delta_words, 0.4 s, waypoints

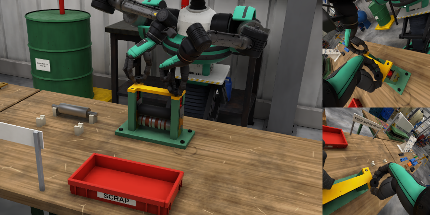R -64 441 1259, 1 100 -1, -95 1 -32, 23, tips 14 27 124, 23 65 125, 7 65 125, -10 40 61, -21 40 55. L 62 442 1153, 1 100 1, 64 0 -77, 22, tips 15 -26 124, 24 -64 125, 6 -63 125, -10 -40 61, -21 -39 55. Base. Camera 637, 1 40 92, 100 -3 0

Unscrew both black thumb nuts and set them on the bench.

R up 3 ccw 14 close 15t502517495i499491497m500490496r500501497l500501498 L up 2 ccw 15 close 15t502481495i498509497m500508497r500499497l500499498
